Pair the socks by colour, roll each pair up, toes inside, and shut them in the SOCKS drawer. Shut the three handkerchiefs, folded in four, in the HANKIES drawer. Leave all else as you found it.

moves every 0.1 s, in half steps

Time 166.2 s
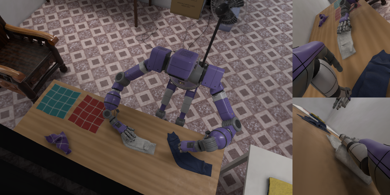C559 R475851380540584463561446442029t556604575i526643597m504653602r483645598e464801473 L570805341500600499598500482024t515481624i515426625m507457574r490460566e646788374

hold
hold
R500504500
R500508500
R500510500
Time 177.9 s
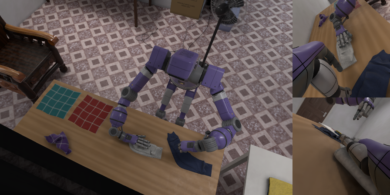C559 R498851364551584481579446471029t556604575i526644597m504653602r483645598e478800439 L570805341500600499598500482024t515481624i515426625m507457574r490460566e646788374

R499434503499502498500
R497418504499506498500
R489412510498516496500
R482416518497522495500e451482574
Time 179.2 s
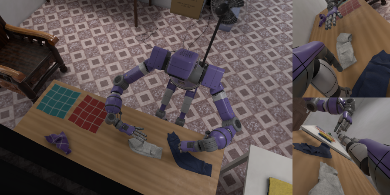C559 R493825368550582471571443459030t561601576i526640601m504652604r483643599e463795461 L570805341500600499598500482024t515481624i515426625m507457574r490460566e646788374

Rt516442536i498476520m502473519r504429519
Rt485418545i498470520m502461519r507403485
Rt440412531r506425451
Rt445441513i499487506m500482504
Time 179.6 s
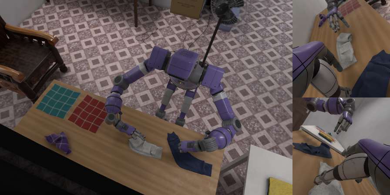C559 R493825368550582471571443459089t537506626i524609623m507611625r490541578e463795461 L570805341500600499598500482024t515481624i515426625m507457574r490460566e646788374

Rt466469499m500493501
Rt490489497r500500494
R498500501t495502500i500494501m500496500
R495500503500504500500t497511501i500489501m500491500
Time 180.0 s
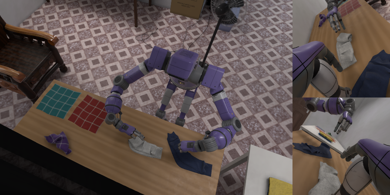C559 R493825368549582471571443459096t516492624i524602625m506605625r490540566e463795461 L570805341500600499598500482024t515481624i515426625m507457574r490460566e646788374

R493500503500508500500t498516501i500486501m500488500
R489500505500512500500t499512500i500487500m500488500
R486502507501516502500t500511500i500488500m500488500
R488502508501518502500t500506500i500489500m500488500
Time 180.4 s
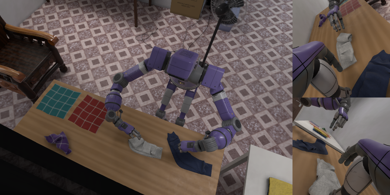C559 R490825369545583467566444451063t515508625i524585625m506589625r490540566e461795466 L570805341500600499598500482024t515481624i515426625m507457574r490460566e646788374

R490502507500520500500t500507500i500495500m500489500
R492504506500522500500i500496500m500495500
R493504503501522502500m500496500
R495506503501522502500i500498500
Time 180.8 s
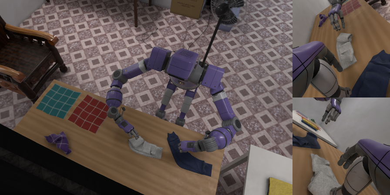C559 R488826370539583460558444441052t515513624i524579625m506580625r490540566e460794473 L570805341500600499598500482024t515481624i515426625m507457574r490460566e646788374

R497508504500522500500t501506499i500496499m500495499r500500498
R499508503500522500500t500501500i500499500m500499500r501500500e493488528
R498508501501522502500i500501500m500501500
R500510500501522502500r500500501
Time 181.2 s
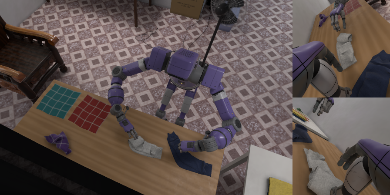C559 R487828370531584454547445431049t515515624i524578625m506579625r491540566e458792479 L570805341500600499598500482024t515481624i515426625m507457574r490460566e646788374

R502516499502520499500
R503524496500516500500
R504534494500512500500
R505536491500508500500
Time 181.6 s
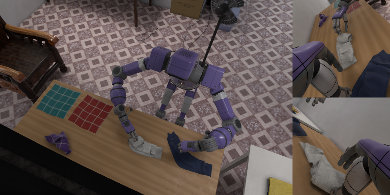C559 R488834369526584452539445426050t515515624i524579625m506579625r490540566e459793481 L570805341500600499598500482024t515481624i515426625m507457574r490460566e646788374

R503528492500506500500
R503518496
hold
R500500500
hold
Rt500503500i500497500m500497500
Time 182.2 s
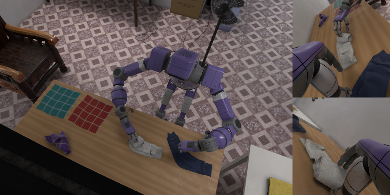C559 R488837368525584451538445425049t515515624i524579625m506579625r490540566e460795481 L570805341500600499598500482024t515481624i515426625m507457574r490460566e646788374

Rt500505500i500495500m500495500
R501502497t500505500m500495500
Rt500505500i500495500m500495500
R501504497t500504500i500496500m500495500
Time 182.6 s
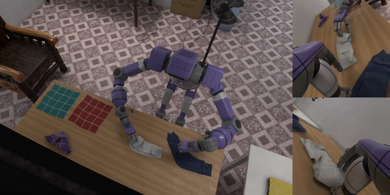C559 R489837368525584451538445425037t515520625i524573625m506573625r490540566e460795480 L570805341500600499598500482024t515481624i515426625m507457574r490460566e646788374

Rt500504500i500496500m500495500
R502502499t500504500i500496500m500495500
R504502498t500505500i500496500m500495500
R503504496t500505500i500496500m500495500
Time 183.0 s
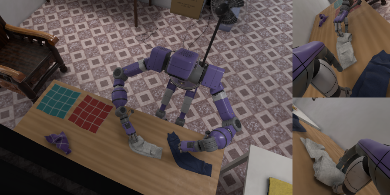C559 R489838368525584451538445425027t515525625i524568625m506566625r490540566e460796480 L570805341500600499598500482024t515481624i515426625m507457574r490460566e646788374

Rt500505500i500495500m500495500
R502502499t500505500i500495500m500495500
R502502499t500505500i500495500m500495500
R501504497t500505500i500495500m500495500
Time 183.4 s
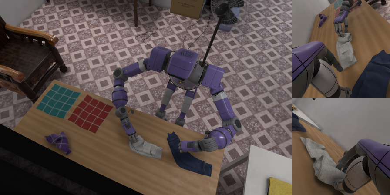C559 R489838367525584451538445425016t515531625i524563626m506561626r490540566e461796479 L570805341500600499598500482024t515481624i515426625m507457574r490460566e646788374

R501504497t500506500i500495500m500495500
R501504497t500506500i500494500m500494500
R502504499t500507499i500494499m500494499
R502504499t500508499i500493499m500493499
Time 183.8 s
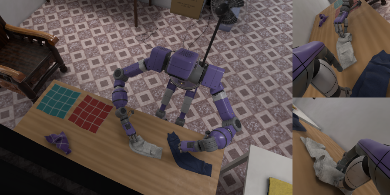C559 R489839367525584451538445425009t515533625i524559626m507557626r490540566e461797479 L570805341500600499598500482024t515481624i515426625m507457574r490460566e646788374

Rt500504499i499492499m500493499
Rm500497499
Rt501509498i499496499m499495498
Rt501515496i499495497m499493496r500500498
Rt502519495i498493497m499491496r500500497
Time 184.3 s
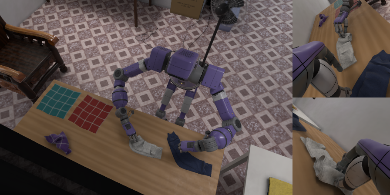C559 R490839367525584451538445425007t514534626i525556626m506555627r490540566e461797479 L570805341500600499598500482024t515481624i515426625m507457574r490460566e646788374

Ri498492497r500500497
Rr500500497
Rr500500497
R500502500501500502500t502517494r500500497
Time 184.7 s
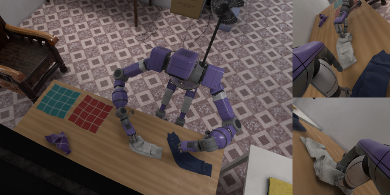C559 R490839367525584451538445425006t515535626i524557626m506555627r490540561e461797479 L570805341500600499598500482024t515481624i515426625m507457574r490460566e646788374

R501500497504498505500r500501497
R502496495509496505500r500501497
R502490495515496508500r500501497
R503486492519494511500r500501498e478450468
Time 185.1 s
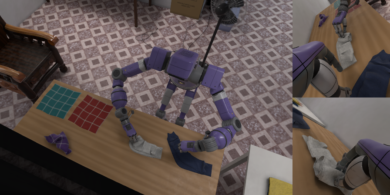C559 R490837366521589459543454422006t515535625i524556626m506555627r490541557e459792476 L570805341500600499598500482024t515481624i515426625m507457574r490460566e646788374

R504484489521492512500
R504484489524492513500r500501499
R506484490525492515500r500501499
R506486490526490517500
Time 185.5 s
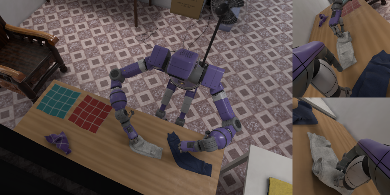C559 R491835364514596476552473419006t515534625i524556626m506555627r490543556e456783467 L570805341500600499598500482024t515481624i515426625m507457574r490460566e646788374

R508488489523488516500
R512488488521486517500
R513490490521486517500
R515488489520486519500
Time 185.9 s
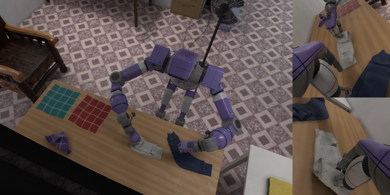C559 R493832363503600493562493422006t515534625i524556626m506555627r490543556e458779456 L570805341500600499598500482024t515481624i515426625m507457574r490460566e646788374

R515490489520486519500
R516492488522486518500
R519494489521486517500
R519494489519486517500e526476443
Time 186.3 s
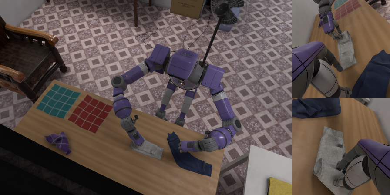C559 R496831361490599509570514429006t515534625i524556626m506554627r490543556e462775444 L570805341500600499598500482024t515481624i515426625m507457574r490460566e646788374

R519496489519486517500e529474444
R519498489518486518500
R520500491517484521500
R520502491515484522500
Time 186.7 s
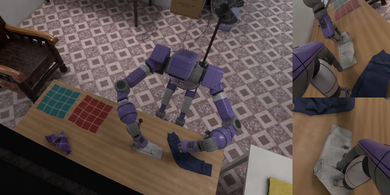C559 R499830359473594520574533441005t515534625i524556626m506554626r490543556e469770433 L570805341500600499598500482024t515481624i515426625m507457574r490460566e646788374

R520504491513484523500
R521506492513484523500
R521506492513484523500
R523508492515484522500
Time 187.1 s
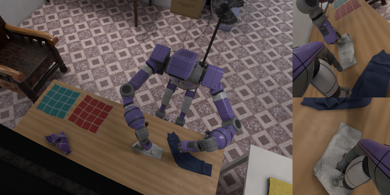C559 R503832358455586525573551454005t516534625i524556626m506554626r490543556e478768423 L570805341500600499598500482024t515481624i515426625m507457574r490460566e646788374

R523510493515484522500
R523510493512484521500
R521510492511486519500
R519512493511488519500
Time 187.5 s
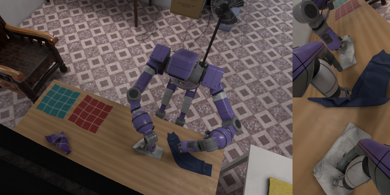C559 R507834356440576527568566468005t516534626i524556626m506554626r490543556e489768415 L570805341500600499598500482024t515481624i515426625m507457574r490460566e646788374

R515510495507490514500
R510506498505492511500
R504502500
hold
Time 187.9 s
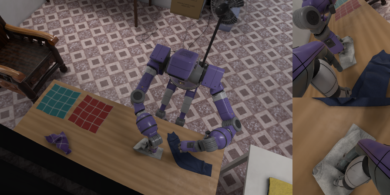C559 R509834356434570526565571473005t516534626i524556626m506554626r490543556e495768412 L570805341500600499598500482024t515481624i515426625m507457574r490460566e646788374

hold
hold
R504502498
R507502497501498502500
R512504497502496504500
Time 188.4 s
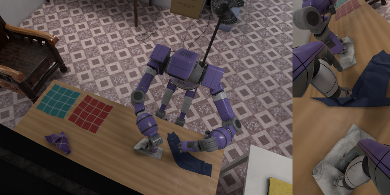C559 R509835355434570526565571474005t516534626i524556626m506554626r490543556e495769411 L570805341500600499598500482024t515481624i515426625m507457574r490460566e646788374

R514504498502496504500
R518504496502496504500
R517504494503494505500
R518504496503494505500
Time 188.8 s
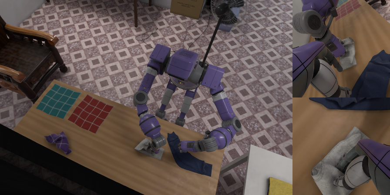C559 R513835354431568525564574477005t516534626i524556626m506554626r490543556e500769409 L570805341500600499598500482024t515481624i515426625m507457574r490460566e646788374

R515502495502496504500
R512502497
R508502498501498502500
hold
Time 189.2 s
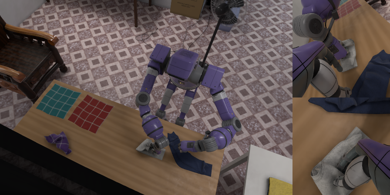C559 R515836354429566524563575479005t516534626i524556626m506554626r490543556e503770408 L570805341500600499598500482024t515481624i515426625m507457574r490460566e646788374

hold
R500500500
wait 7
R502500499t500514496i499495498m500495497r500500501
R504498498t499504498i499503500m500504499r500498505
R504498500t499494499i500511500m500513499r500500507
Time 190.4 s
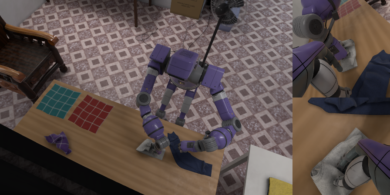C559 R516836353428566524562575480006t516535625i524557626m507555626r490542557e504770408 L570805341500600499598500482024t515481624i515426625m507457574r490460566e646788374

R504496500t499490499i500512500m500514500r500498508
Rt499489499i500511499m500512499r500499505
R504496498t500494500i500505500m500505500r500499503
R504496498t500498500i500501500m500501500
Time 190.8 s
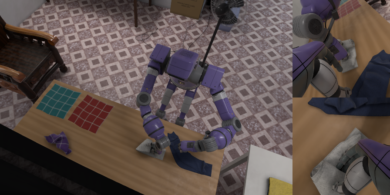C559 R517835353428566524562575480030t515524624i524570625m507570625r490541565e504769408 L570805341500600499598500482024t515481624i515426625m507457574r490460566e646788374

R504498498
Rt500501500
hold
hold
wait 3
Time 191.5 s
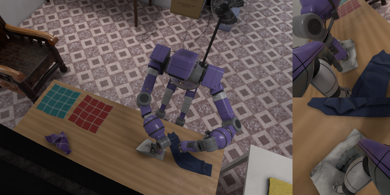C559 R517835353428566524562575480029t515525624i524569626m507569625r490541566e505769408 L570805341500600499598500482024t515481624i515426625m507457574r490460566e646788374

R515490495t500494500i500505500m500506500
R527482492t500489500i500511500m500511500e522504494
R529472491497502493500t500487500i500513500m500513500e508502498
R519468493495504485500m500508500
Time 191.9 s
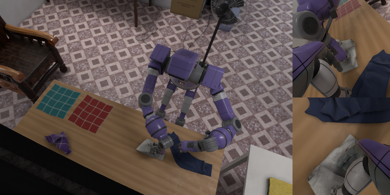C559 R522831352430568524564574478049t515515624i524579626m507579625r490541566e507770407 L570805341500600499598500482024t515481624i515426625m507457574r490460566e646788374

R509464496492504477500
R504466498492504473500i500501500
R498472501491504471500
R495482503489504472500
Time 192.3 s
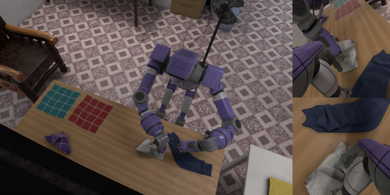C559 R524824351445581520576559472057t515511624i524583626m507583625r490541566e498768410 L570805341500600499598500482024t515481624i515426625m507457574r490460566e646788374

R488486503489504472500
R485488505489504472500
R481488507489504472500
R479488508488504470500
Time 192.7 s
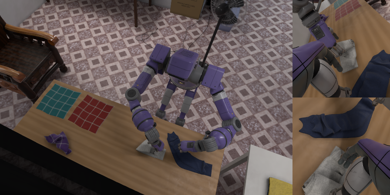C559 R521822352464592514585539465057t515511624i524583626m507583625r490541566e486771417 L570805341500600499598500482024t515481624i515426625m507457574r490460566e646788374

R477490508488504470500e450514539
R476492509489504472500
R476492509489502472500
R476496509489502472500
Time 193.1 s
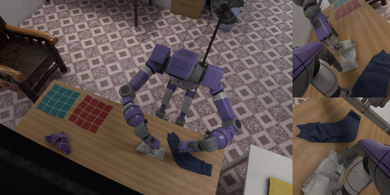C559 R517820353486599506591515461057t515511624i524583626m507583625r490541566e476775426 L570805341500600499598500482024t515481624i515426625m507457574r490460566e646788374

R474498510489504472500
R476498509489504472500
R476500509487504473500
R477502511487504473500
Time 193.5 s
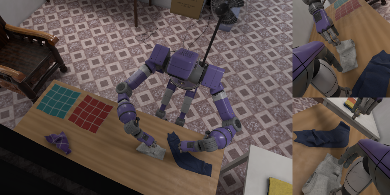C559 R513819355507600496590492458057t515511624i524583626m507583625r490541566e470781435 L570805341500600499598500482024t515481624i515426625m507457574r490460566e646788374

R476504514487506473500
R475508512487506473500
R475510512487506473500
R475512512487506473500
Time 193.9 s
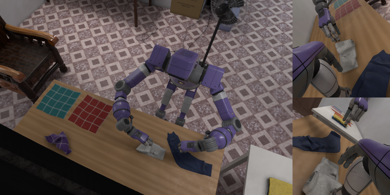C559 R508821358527595486584470456057t515511624i524583626m507583625r490541566e467788445 L570805341500600499598500482024t515481624i515426625m507457574r490460566e646788374

R477514511487506477500e493526537
R478514510488506479500
R482510509491504482500
R487508506494502487500
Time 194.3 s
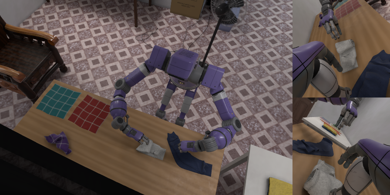C559 R504823359541588476576453456057t515511624i524583626m507583625r490541566e466794451 L570805341500600499598500482024t515481624i515426625m507457574r490460566e646788374

hold
R498502501
hold
hold
R502502499499502498500
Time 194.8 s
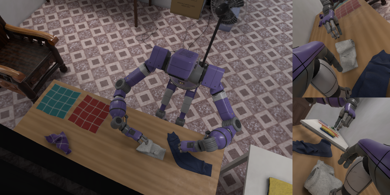C559 R503823360543587475575450456057t515511624i524583626m507583625r490541566e466795452 L570805341500600499598500482024t515481624i515426625m507457574r490460566e646788374

R501504497499506498500
R500510496499510498500
R500518496498514496500
R502526495498516496500
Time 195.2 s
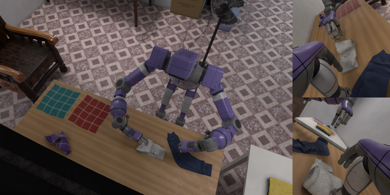C559 R503826359543586471571448452057t515511624i524583626m507583625r490541566e467797455 L570805341500600499598500482024t515481624i515426625m507457574r490460566e646788374

R505530491498516496500
R506534490499510498500
R510536493
R508532494498502501500
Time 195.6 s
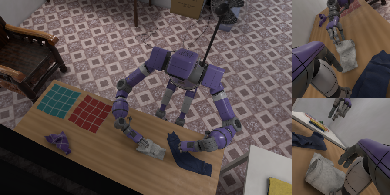C559 R505833357542585467566447447057t515511624i524583626m507583625r490541566e469801456 L570805341500600499598500482024t515481624i515426625m507457574r490460566e646788374

R507526497
R504514498
hold
hold
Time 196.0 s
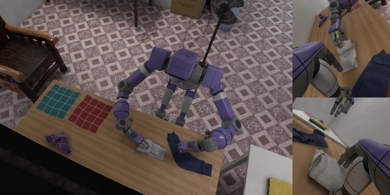C559 R505836356541585466566447447057t515511624i524583626m507583625r490541566e470803456 L570805341500600499598500482024t515481624i515426625m507457574r490460566e646788374

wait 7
Rt500505500i500495500m500495500
R499502498
Rt500505500i500495500m500495500
R502502499t500504500i500495500m500495500
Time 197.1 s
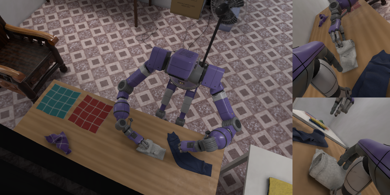C559 R505837356541585466566447447048t515515624i524578626m507578625r490541566e470803455 L570805341500600499598500482024t515481624i515426625m507457574r490460566e646788374

R502502499t500504500i500494500m500495500
R502504499t500504500i500494500m500495500
R501504497t500504500i500494500m500495500
Rt500504500i500494500m500495500
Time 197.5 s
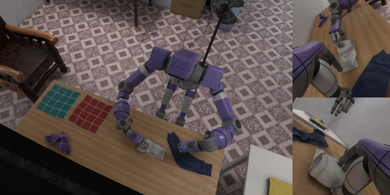C559 R506837356541585466566447447037t515520624i524571626m507571625r490541566e471803455 L570805341500600499598500482024t515481624i515426625m507457574r490460566e646788374

R502502499t500504500i500494500m500495500
R502504499t500504500i500494500m500495500
Rt500505500i500493500m500495500
R502502499t500505500i500493500m500495500
